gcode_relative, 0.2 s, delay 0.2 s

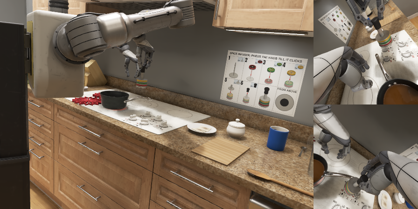R 520 210 282, 0 0 -100, 94 34 0, 19, tips 16 32 134, 26 67 135, 7 67 135, -11 47 60. L 532 366 207, 0 0 -100, -70 71 0, 32, tips 15 -27 134, 25 -75 135, 7 -75 135, -12 -75 132. Base. Camera -117 -1000 424, 51 82 -25, 86 -50 10

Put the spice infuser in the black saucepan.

T1 G91 G1 X0.0 Y0.0 Z0.0 A0.0 B0.0 C0.0 S3.6
T2 G91 G1 X-0.4 Y0.0 Z0.2 A0.0 B0.0 C0.0 S31.9
M100 (base) -16.1 46.4 0.1
